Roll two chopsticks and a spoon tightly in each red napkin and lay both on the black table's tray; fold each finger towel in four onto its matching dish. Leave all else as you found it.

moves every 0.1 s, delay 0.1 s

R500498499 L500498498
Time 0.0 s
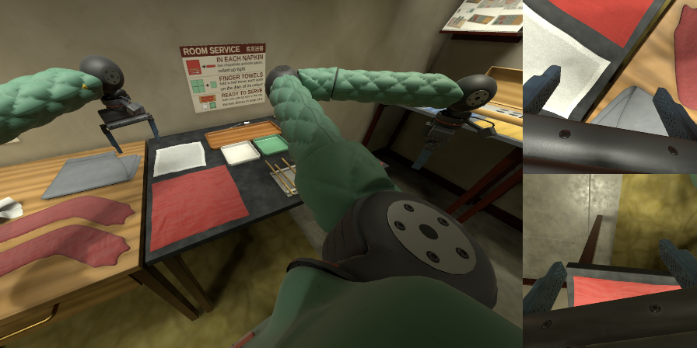C541 R643589371500600500429500430110e524537404 L400580381500600500429500430110e350545266 E455541

B500500495
B500500482
R501499498 B500500464
B500500449
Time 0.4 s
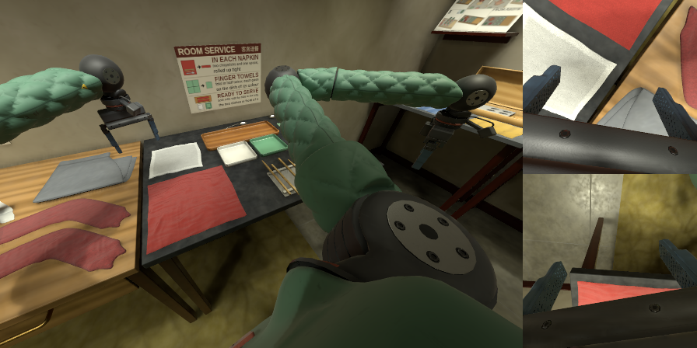C541 R643588371500600500429500430110e522537404 L400580381500600500429500430110e350545264 E455541

B500500438
B500500433
L499499498 B500500432
B500500441
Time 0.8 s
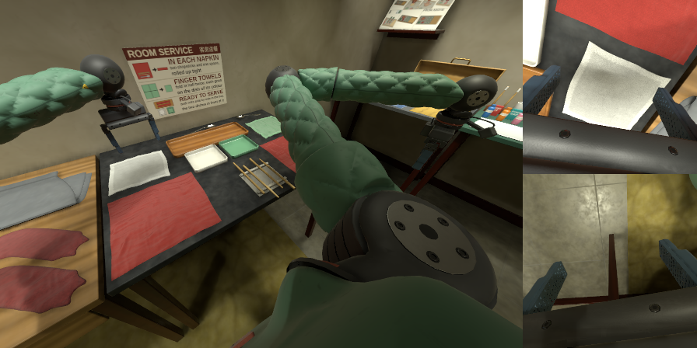C541 R643589370500600500429500430110e520537404 L400580381500600499428500430110e349545262 E455541

B500500451
B500500468
B500500485
hold
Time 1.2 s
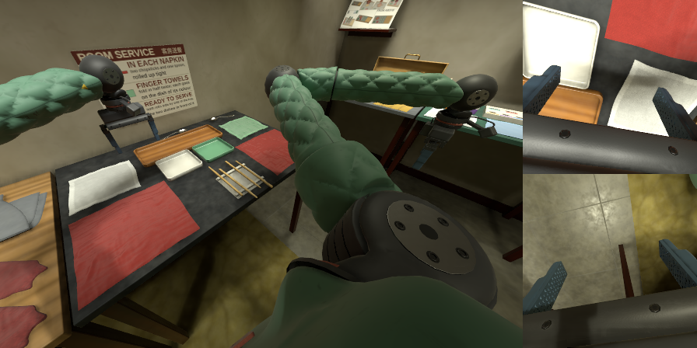C541 R642589370500600500429500430110e523537404 L400580381500600499429499430110e349545265 E455541

hold
hold
hold
hold
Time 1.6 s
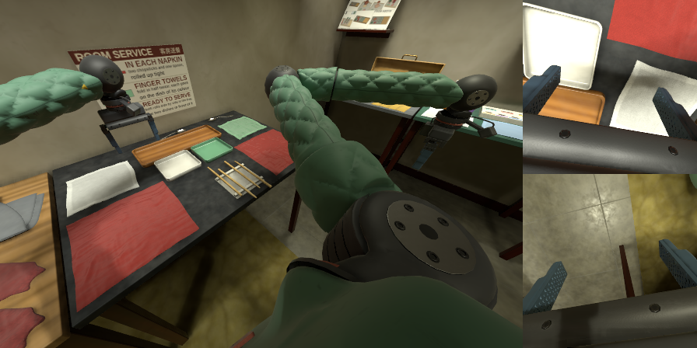C541 R643589371500600500429500430110e524537404 L400581381500600500429500430110e350545266 E455541

hold
hold
L500498498
R500495499e493500499 L500495498e503500506
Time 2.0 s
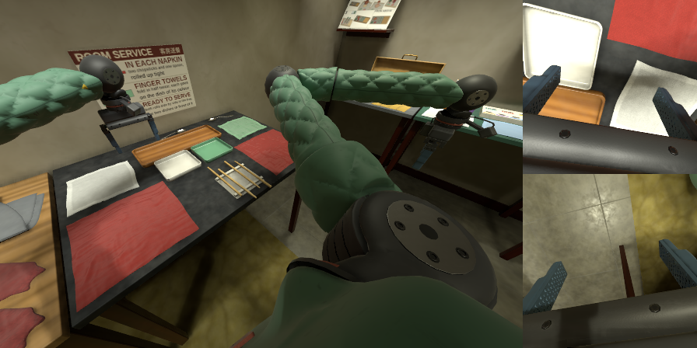C541 R643589371500600500429500430110e524537404 L400580381500600500429500430110e350545266 E455541

R500489499e494493499 L500488499e504493505
R500481498e494486499 L500481499e504486505
R501475498e494483499 L501475498e504481506
R501473498e493482499 L501473498e504480506
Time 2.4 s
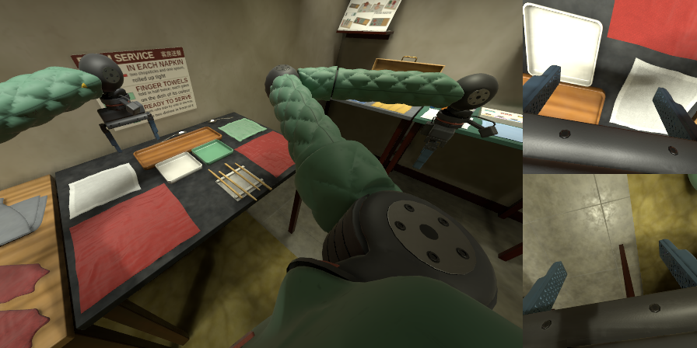C541 R643588370500600500429500430110e524537404 L400580381500600500429500430110e350545266 E455541

R500477499e493484499 L500476498e504483506
R500480499e493486499 L500480499e504485506
R500481499e493486499 L499482499e503486506
R500480499e493485499 L500480499e503485506
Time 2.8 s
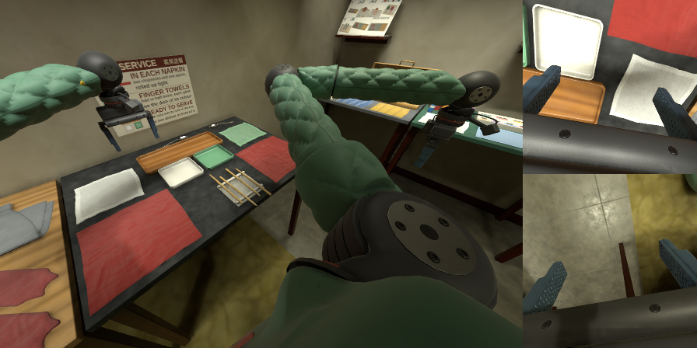C541 R643586371500600500429500430110e524536404 L400578381500600500429500430110e350544266 E455541

R500479498e493484500 L500480498e503484505
R500476498e493481499 L501476498e504480505
R500480498e493484499 L500479498e504483505
R500479499e493485499 L500479498e504484506
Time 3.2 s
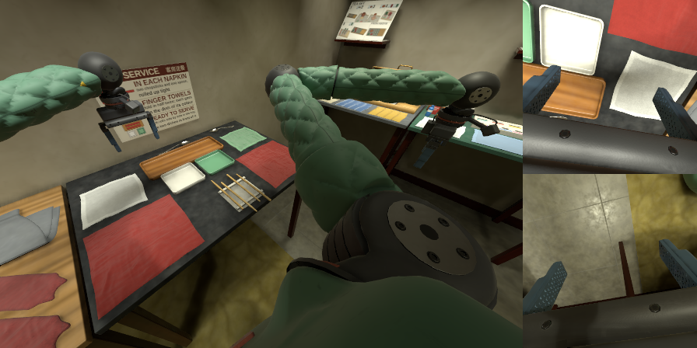C541 R643587370500600500429500430110e524537404 L400578381500600500429500430110e350545266 E455541

R500479499e493485500 L500480499e504485506
R500477499e493482499 L500477499e504482506
R500478498e493483499 L500477498e504482506
R501479498e493484499 L500479498e503483506
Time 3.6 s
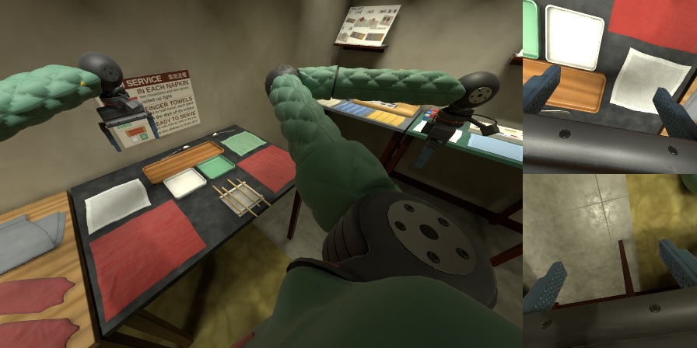C541 R643587370500600500429500430110e524537404 L400579381500600500429500430110e350545266 E455541

R501481498e493484500 L500481498e504484506
R500484498e493485500 L500484498e504485506
R500491498e493492499 L500491498
Re493500499
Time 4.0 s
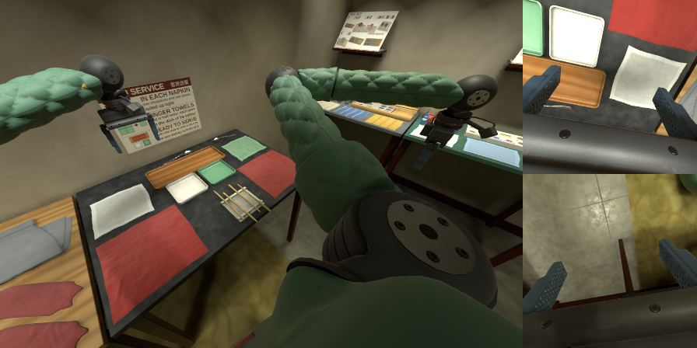C541 R643589370500600500429500430110e524538404 L400581380500600500429500430110e350546266 E455541

hold
L500496499
hold
hold
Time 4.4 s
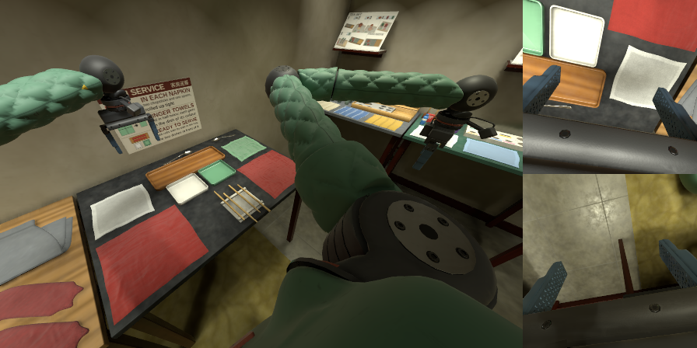C541 R643589370500600500429500430110e525537404 L400581380500600500429500430110e350545265 E455541

R500497498 E510501
E535505
E569510
E600514
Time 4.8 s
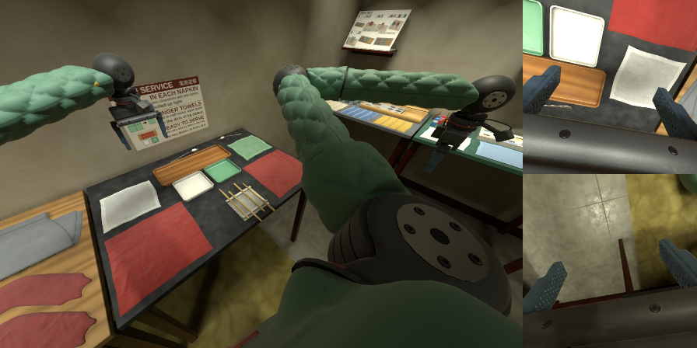C541 R652588361500600500424500435110e536536402 L410580387500600500424500435110e353545276 E459541

E617516
E613516
E591513
hold
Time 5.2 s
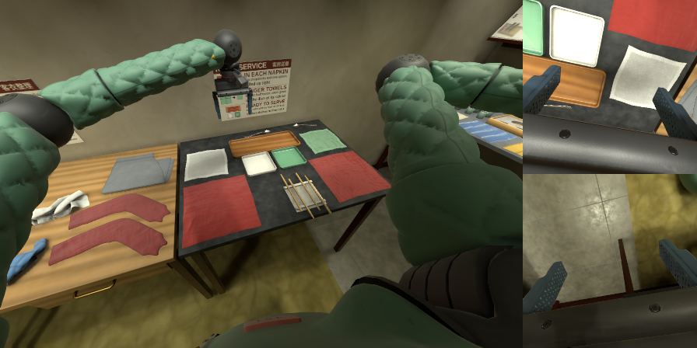C545 R695587284500600500403500475110e609535372 L490579413500600500403500475110e389544338 E485545

hold
hold
hold
hold
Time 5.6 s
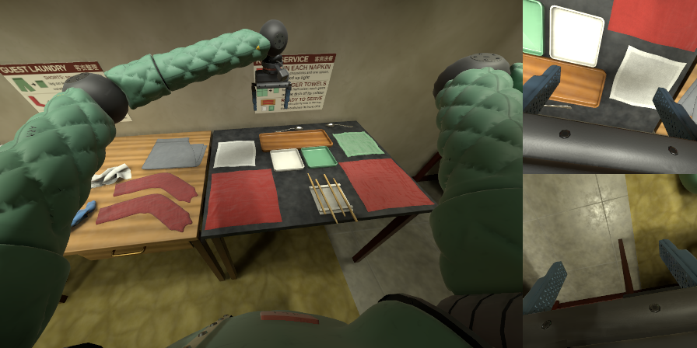C546 R701587258500600500401500488110e627535357 L515578414500600500401500488110e405543353 E493546

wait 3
L501499498
L504500497499499498500e507501502
L507500495499497497500e507501502
L510501493498496495500e507501502
L515502490497495494500e509505503
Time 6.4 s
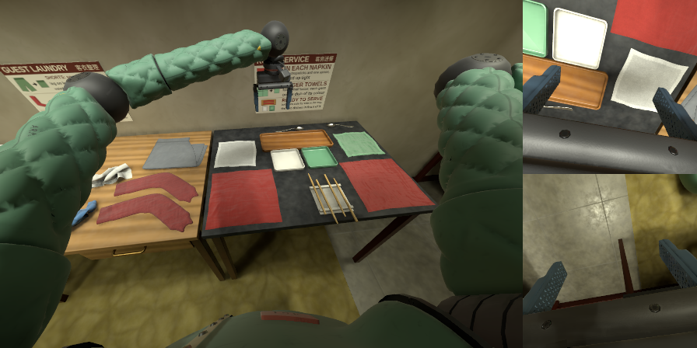C546 R701587258500600500401500488110e627535357 L516579413502600499401502486110e405543354 E493546

L520502488496493492500e509505503
L524502486495491491500e510502503
L527504483494490489500e510502503
L530501481492489488500e510502503
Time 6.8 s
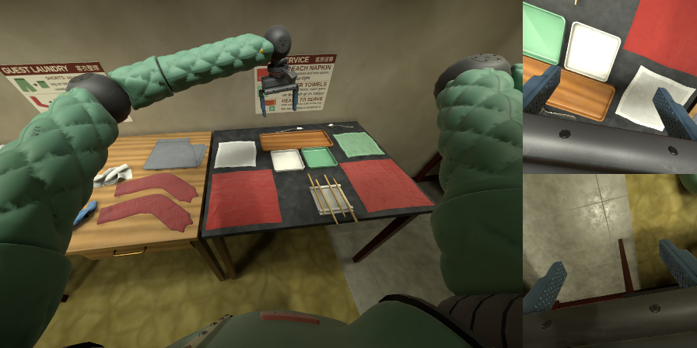C546 R701587258500600500401500488110e627535357 L524581409512599494403511477110e406543354 E493546

L533499480490487487500e510502503
L536499478488484487500e510504503
L538498476486482486500e510504503
L540495474483481486500e510505503
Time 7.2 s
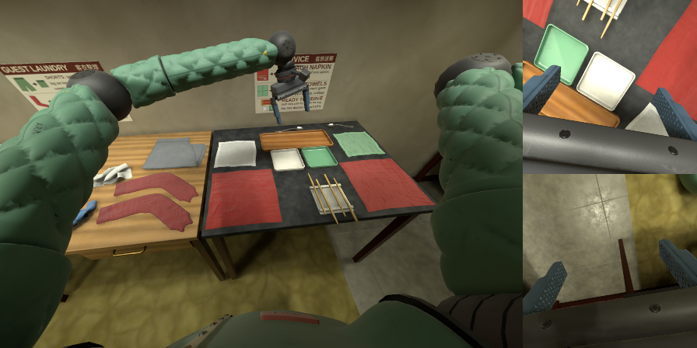C546 R701587258500600500401500488110e627535357 L538582402531594485412522457110e408542354 E493546

L540493474481480486500e510505503
L541491474478478486500e511503503
L542488475475476487500e512503503
L541484477472475487500e511504503
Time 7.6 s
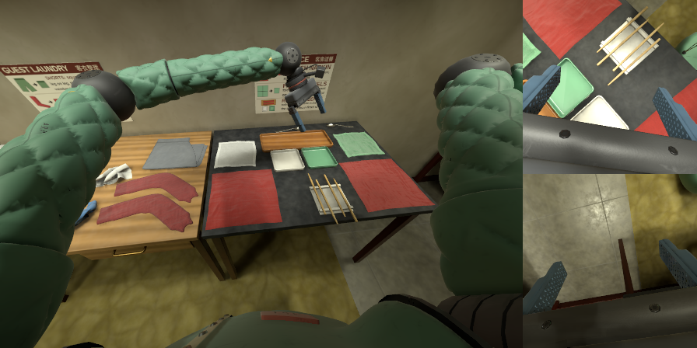C546 R701587258500600500401500488110e627535357 L555580391553580474433521428110e409542355 E493546

L540482479469474488500e510506503
L538482482466473489500e510507503
L537481486462472490500e511506503
L534482492460472491500e511508503
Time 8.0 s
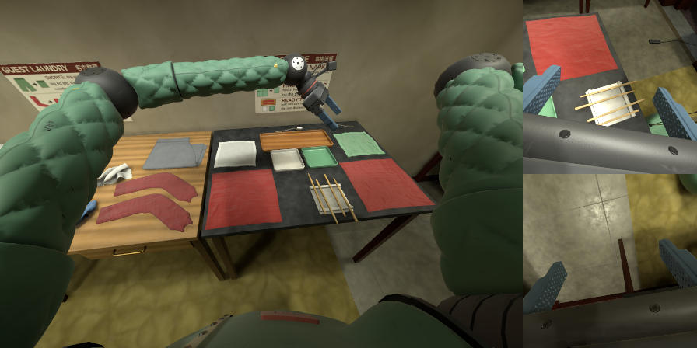C546 R701587258500600500401500488110e627535357 L572574383576557468466492406110e412541355 E493546

L532483497457471492500e511508503
L528486503456471494500e512506503
L524489508454471495500e512506503
L520495512453471495500e512507503
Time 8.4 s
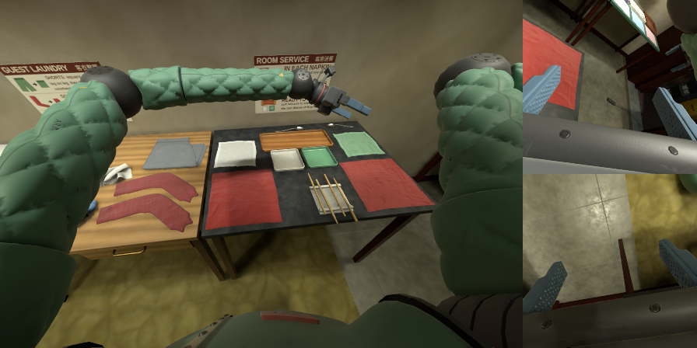C546 R701587258500600500401500488110e627535357 L586568383592531477501439421110e414540356 E493546

L515501517452471495500e512507503
L510508521451470495500
L506513524450469495500
L503517524450469495500
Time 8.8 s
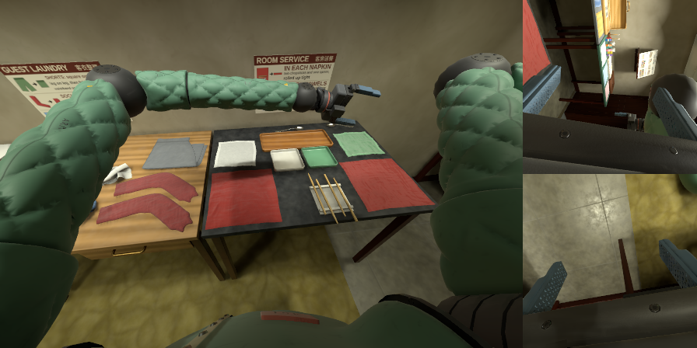C546 R701587258500600500401500488110e627535357 L593568390599517502517403483110e417540356 E493546

L501518525450469495500
L500519522452469494500
L498520518454470494500e518503503
L495525513455470495500e519501503
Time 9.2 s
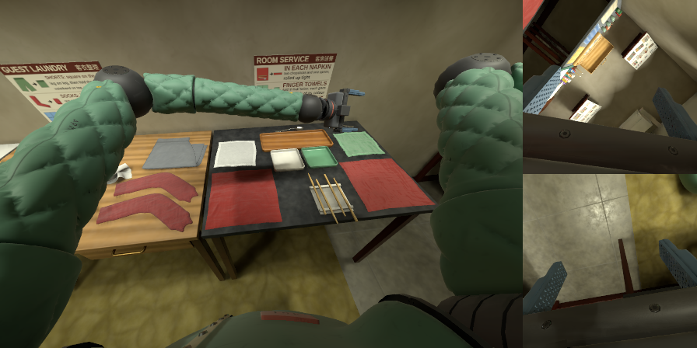C546 R701587258500600500401500488110e627535357 L594576400592522531501417556110e421541357 E493546

L493527508457470496500e520500503
L490531501458470497500e521502503
L487534496461471499500e518499502
L485535490463471500500e519499502
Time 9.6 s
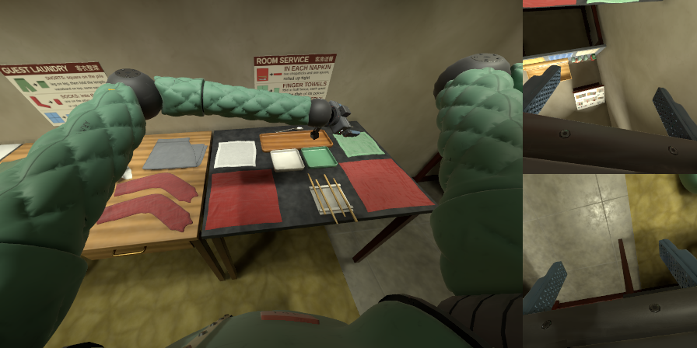C546 R701587258500600500401500488110e627535357 L591589404577543548464465587110e426543358 E493546

R499498499 L485533484466472502500e520499502
L483533479468473503500e519502502
L482531476470474504500e518503502
L481528472471474506500e515501501
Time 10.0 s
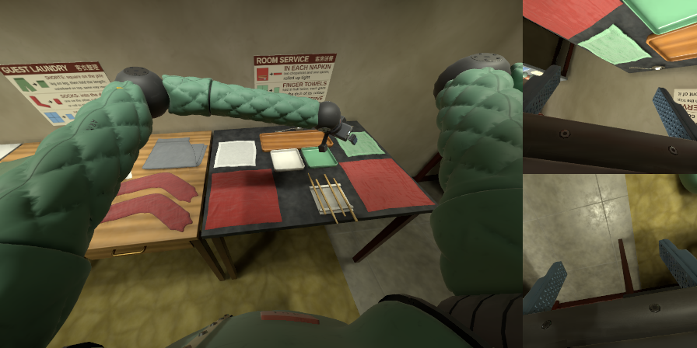C546 R701587258500600500401500488110e627535357 L585603399556568547431506572110e431542359 E493546

L481525469473476507500e516502501
L481521468477478508500e514504501
L482515468479479509500e513503501
L482514467481481509500e513505501
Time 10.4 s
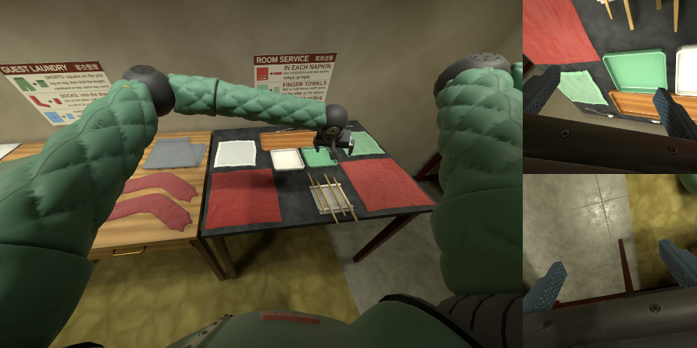C546 R700587258500600500401500488110e627535357 L578614388534588533410520539110e435541359 E493546

L484510469483483509500e514506501
L485507471485485509500e512507501
L486505474487487509500e512507501
L487504476489489508500e511506501
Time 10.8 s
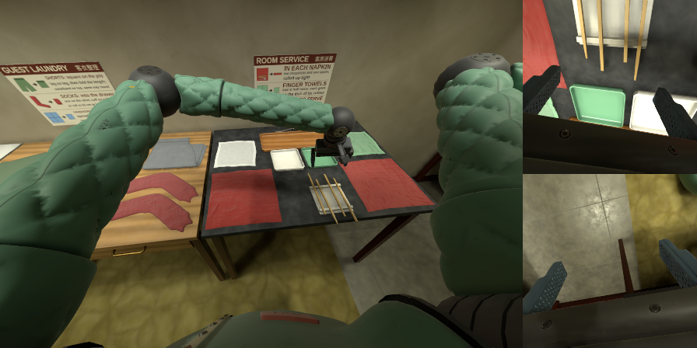C546 R700587258500600500401500488110e627535357 L571619375516597516402514510110e438541359 E493546

L489502479491491507500e509504500
L490501481492492506500
L493500485494494505500
L495496490496495504500
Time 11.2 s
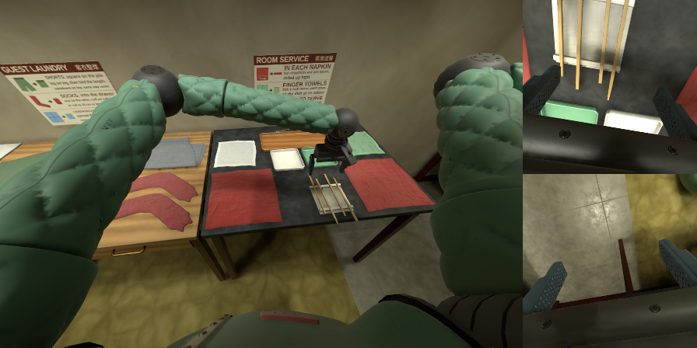C546 R700586258500600500401500488110e627535357 L567620366504600504400504494110e440541359 E493546

L496499492
L497499496499499501500
hold
hold
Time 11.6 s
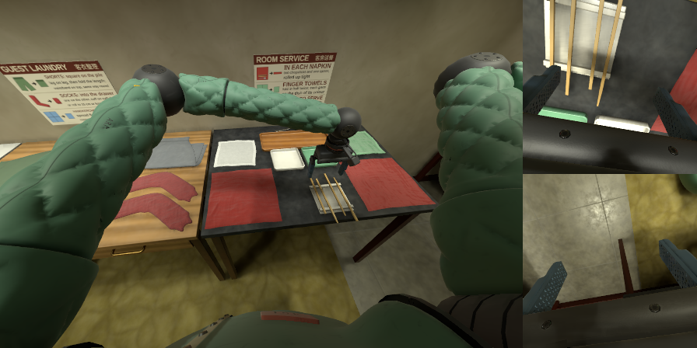C546 R700586258500600500401500488110e626534357 L565620364500600500401500490110e441541359 E493546

hold
hold
L499498498
L499497497
hold
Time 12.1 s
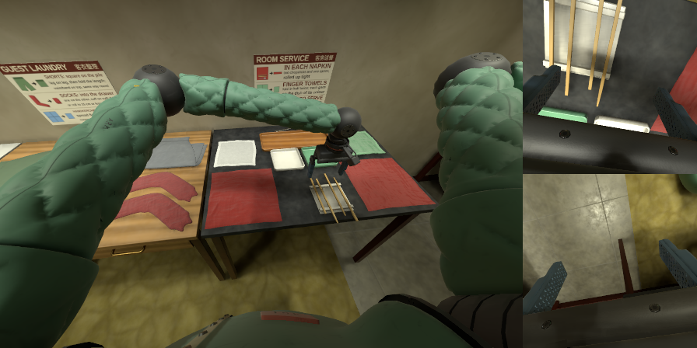C546 R700586258500600500401500488110e626534357 L565620363500600500401500490110e441541359 E493546

hold
hold
L499502500500500500493
L499508500500500500477
L499515501
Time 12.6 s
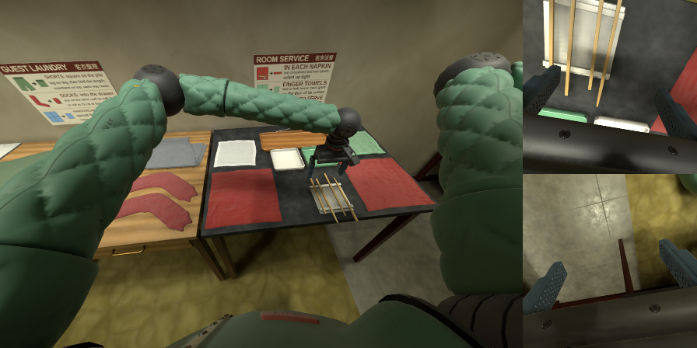C546 R700586258500600500401500488110e627534357 L565621364500600500401500490109e441541359 E493546

L499520502500499500466
L499525503
L499528504500499500479
L499529504e508520501
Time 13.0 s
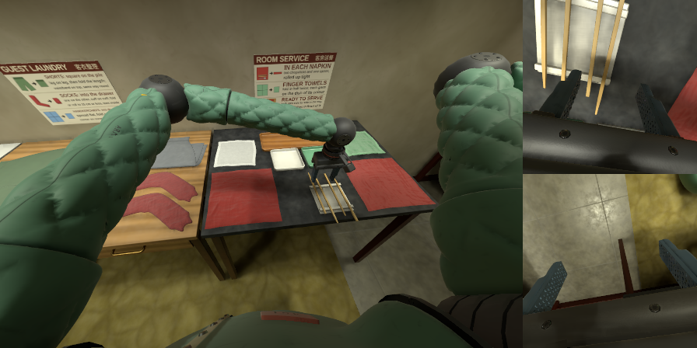C546 R700586258500600500401500488110e626534357 L565630365500600500401500489055e442546359 E493546

L499529504500500500484e508519500
L499526504e508517500
L499523503500500500492
L499516501
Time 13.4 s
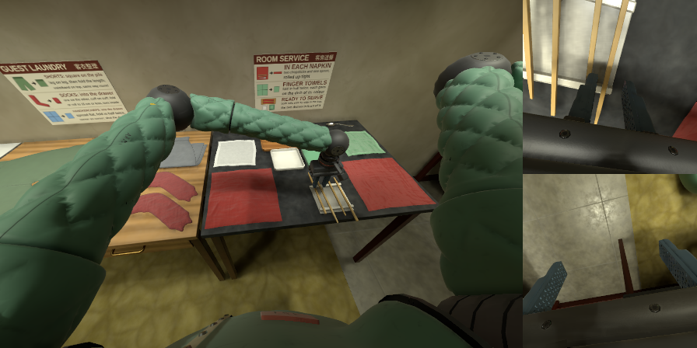C546 R700585258500600500401500488110e627534357 L565641367500600500401500489022e443551360 E493546

L499510501
L499505500
hold
hold
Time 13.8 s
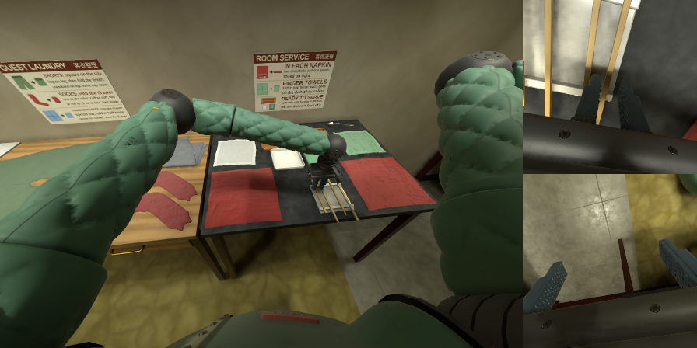C546 R700584258500600500401500488110e627534357 L565645368499600499401499489022e444555359 E493546

hold
L500499499
L500501499
L500502499
L499503499
L499504499501500499500
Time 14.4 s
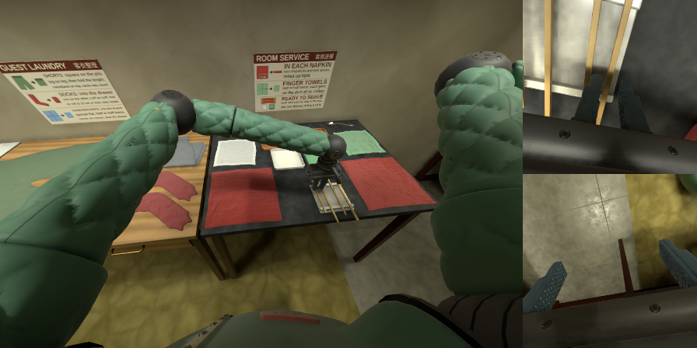C546 R700584258500600500401500488110e626534357 L565646368499600499401499488022e444555359 E493546

L499505499
L500505498
L500505498
L500505499
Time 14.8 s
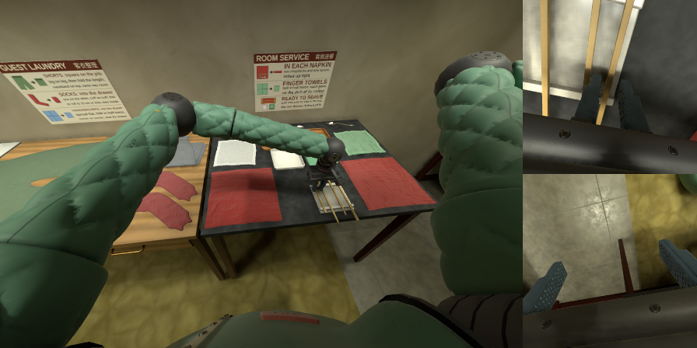C546 R700584258500600500401500488110e627534357 L565648368500600500401500489022e444557359 E493546

L499504499
L499504499
L499503499
L499502499
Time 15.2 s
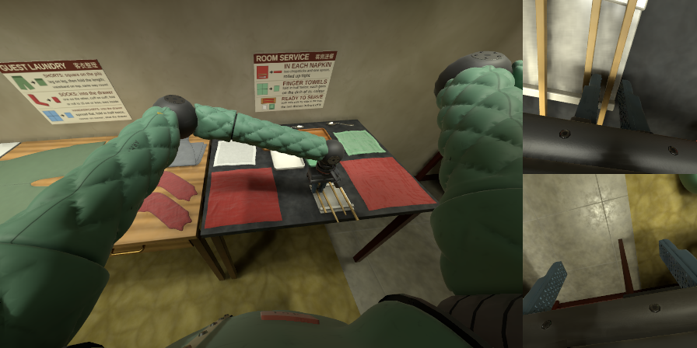C546 R700584258500600500401500488110e626534357 L565651368500600500401500488022e444558359 E493546

hold
hold
hold
L499498499500500500497
hold
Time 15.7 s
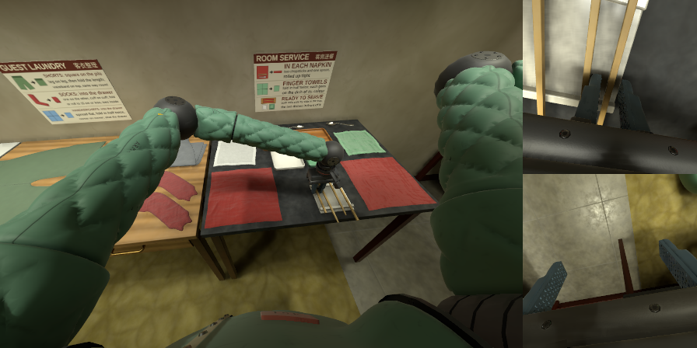C546 R700584258500600500401500488110e626534357 L565652368500600500401500488022e444559359 E493546

hold
L500499499500500500497
hold
L499498499500500500497
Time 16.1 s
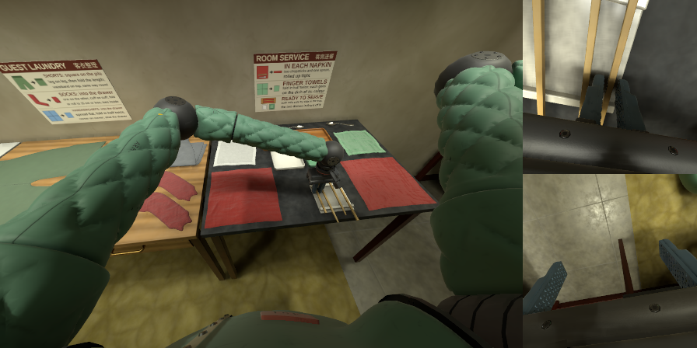C546 R700584258500600500401500488110e626534357 L565652368500600500401500488016e444559359 E493546

L499498499
L499498499501500500497
hold
L499498499500500500497
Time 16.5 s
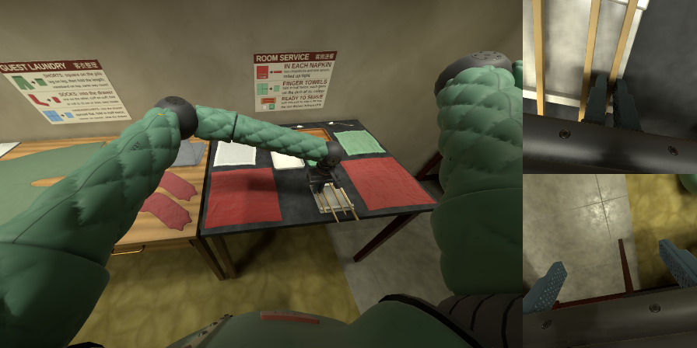C546 R700584258500600500401500488110e626534357 L565652368500600500401500489010e444559359 E493546

hold
hold
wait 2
Re495500504 L499493499
L498486499
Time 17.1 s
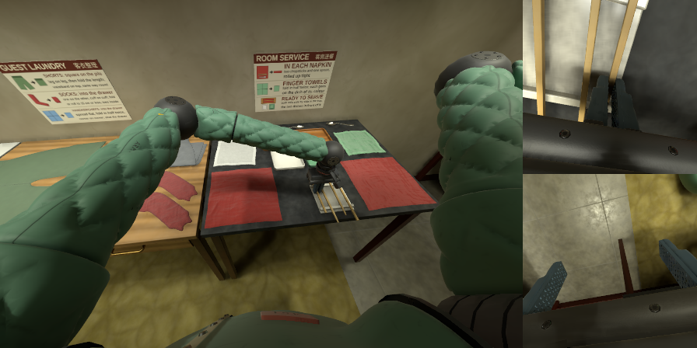C546 R700585258500600500401500488110e626534357 L565652368500600500401500488007e444559359 E493546

L497477498
L494474497500501499500
L490470497500503499500
L483473496500506500500
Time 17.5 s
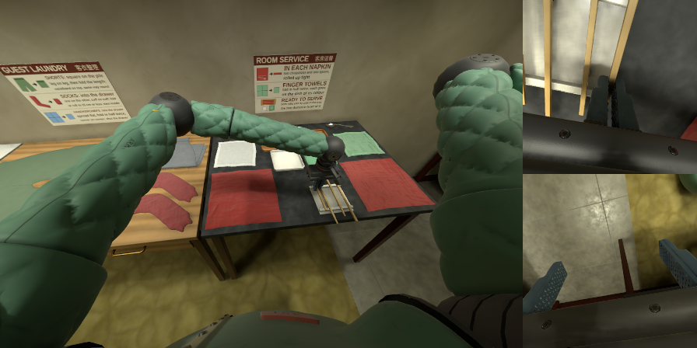C546 R700587258500600500401500488110e626535357 L564645367501600500401501489007e442556359 E493546

L478482495500511501500e485488500
L475492494500514500500
L473498493500516500500
L472499492500516500500
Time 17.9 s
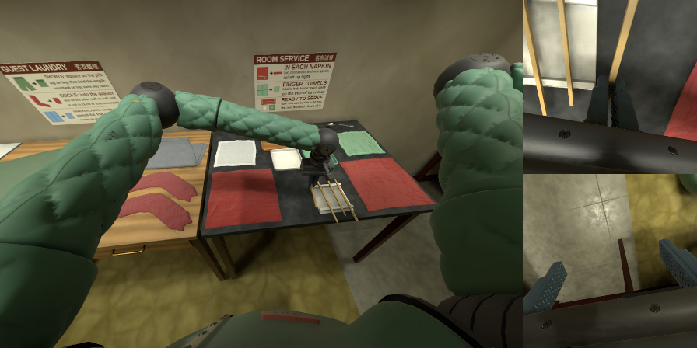C546 R700586258500600500401500488110e627535357 L555638366501600500400501505007e434550359 E493546

L471500492500517500500
L471500493500516500500e477500497
L472500493500516500500e480499497
L472500492500516500500e479500497
